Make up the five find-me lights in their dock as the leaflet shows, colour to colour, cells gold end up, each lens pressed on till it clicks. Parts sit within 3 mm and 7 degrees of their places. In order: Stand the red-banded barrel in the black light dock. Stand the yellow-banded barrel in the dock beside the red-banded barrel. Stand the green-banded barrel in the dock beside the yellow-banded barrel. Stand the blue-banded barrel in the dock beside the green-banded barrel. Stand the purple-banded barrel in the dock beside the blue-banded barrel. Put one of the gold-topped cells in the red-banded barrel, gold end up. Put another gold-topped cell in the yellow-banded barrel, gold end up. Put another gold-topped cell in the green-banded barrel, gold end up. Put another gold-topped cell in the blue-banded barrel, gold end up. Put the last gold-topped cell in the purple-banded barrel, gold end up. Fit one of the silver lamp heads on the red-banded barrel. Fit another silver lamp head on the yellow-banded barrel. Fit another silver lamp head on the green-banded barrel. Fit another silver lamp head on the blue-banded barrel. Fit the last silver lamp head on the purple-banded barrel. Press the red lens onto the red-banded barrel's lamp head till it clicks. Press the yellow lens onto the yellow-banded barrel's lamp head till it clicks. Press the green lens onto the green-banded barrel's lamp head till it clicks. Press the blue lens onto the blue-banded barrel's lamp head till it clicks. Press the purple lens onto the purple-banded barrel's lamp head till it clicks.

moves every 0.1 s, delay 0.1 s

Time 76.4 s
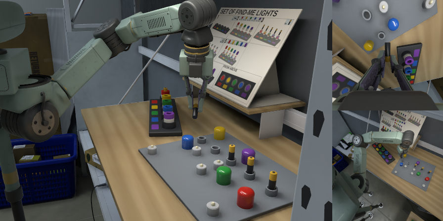C519 R519563452505596527402500519013e456523502

R501499473512514496500
R501500474512514496500
R501499473511514496500e514494479
R501499473511514495500e517499480
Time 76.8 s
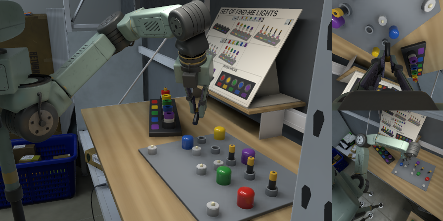C519 R519563442515591540407500536013e460519495

R502499474511514494500e517501481
R502499473511514494500e517501480
R501500473511514494500e515501480
R501500473510514493500e514500480
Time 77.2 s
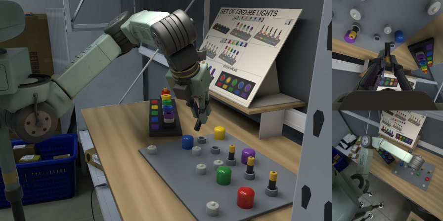C519 R519563431531582549415500553013e467518487

R501499473510514492500e513500480
R502498473509514492500e512501480
R502499473509514491500e511501481
R502499473509514491500e510501481
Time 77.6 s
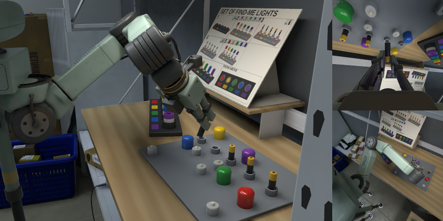C519 R520562419552568551429500571013e473519476

R501499472508514491500e509501481
R501500472508514490500e508501482
R502499472507514489500e508501483
R501499472507515489500e507501484
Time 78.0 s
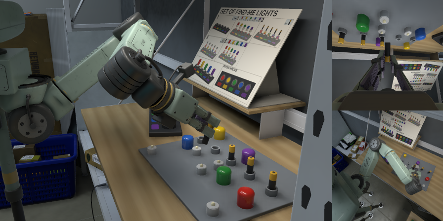C519 R521562407570554547444500583013e477519469

R502499472506515489500e506501485
R502499472506514489500e506501485
R502499472505514489500e506502485
R501499471504514488500e505502487
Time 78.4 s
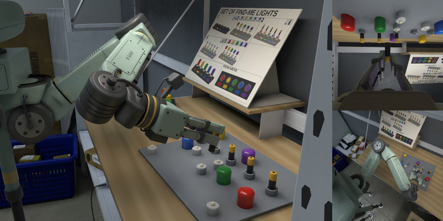C519 R521561396585538535462500593013e480519462

R501501474504514488500e504502489
R500503477503513489500e504504491
R500511483502510493500e510513493
R500520489501505496500e516523493
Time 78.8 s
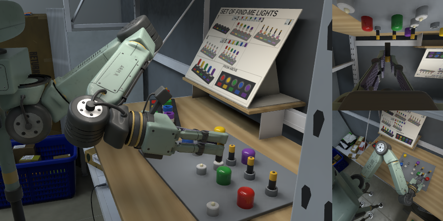C519 R522563386595524521479500598013e482522458

R501526495e515523492
R500526498
R500521500
R500515501
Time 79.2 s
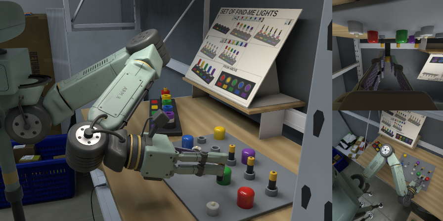C519 R522573385595522520480500598013e487529455

R500509500
R500505500
hold
hold
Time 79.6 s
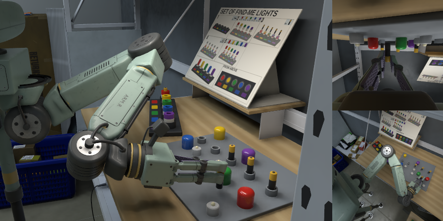C519 R522576385595522520480500598013e488531454

hold
R500503500500500501500
R500506500
R500507500
R500506500
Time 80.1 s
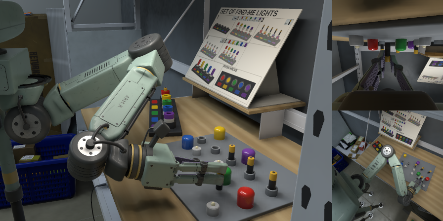C519 R522577385595523520480500598013e488532454

R500504500
R500504500
hold
R500503500500500501515
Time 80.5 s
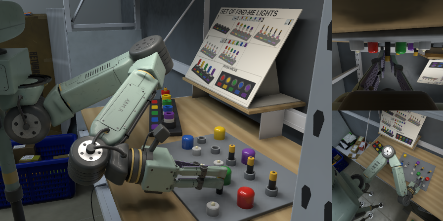C519 R522579385595523520480500598013e489532453

R500502500500501501512
hold
hold
R500499500
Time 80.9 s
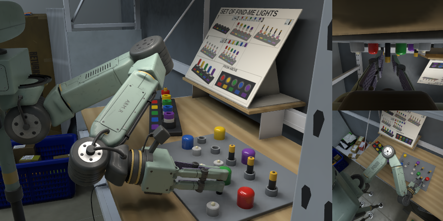C519 R522579385595523519481500598025e488533454

R500491500
R500481500
R501470500
R502468500499499502500
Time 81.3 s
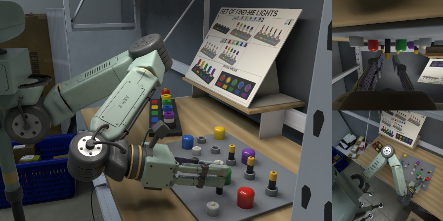C519 R522575385595523519481500598025e487531455

R502476500498500507500
R502488500497500513500
R503497501497500517500
R502500501496500518500
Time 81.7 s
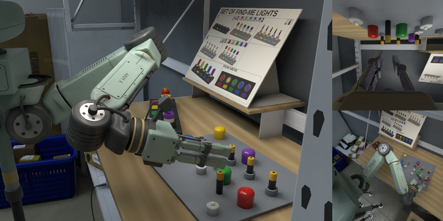C519 R523566385591536519480500598025e485528462

R501501500496500518500
R501501501496500518500
R502500500496500519500
R502500500496500519500
